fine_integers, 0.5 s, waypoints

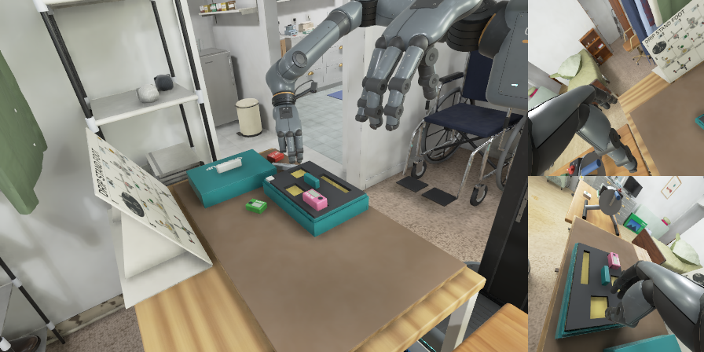R 527 -388 942, 0 1 -100, 53 85 0, 26, tips 17 25 124, 25 68 124, 6 68 125, -13 40 67. L 606 -9 1187, 0 0 -100, -100 0 0, 96, tips 17 13 122, 29 -106 123, 6 -107 125, -18 -107 121. Camera 953 249 1330, -39 -77 -50, -85 51 -13
52735,-38816,94153,-8726,-30132,-74,2610,1670,2535,12370,2545,6815,12431,560,6776,12453,-1309,4002,6661,60634,-899,118747,22215,-22200,-2,9600,1684,1263,12196,2906,-10597,12349,560,-10689,12459,-1799,-10703,12099

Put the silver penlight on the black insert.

49630,-47645,92525,-13467,-28431,-135,2595,1698,2569,12332,2543,6849,12427,560,6797,12465,-1330,4008,6698,60645,-901,118739,22223,-22204,0,9600,1684,1263,12196,2906,-10597,12349,560,-10689,12459,-1799,-10703,12099
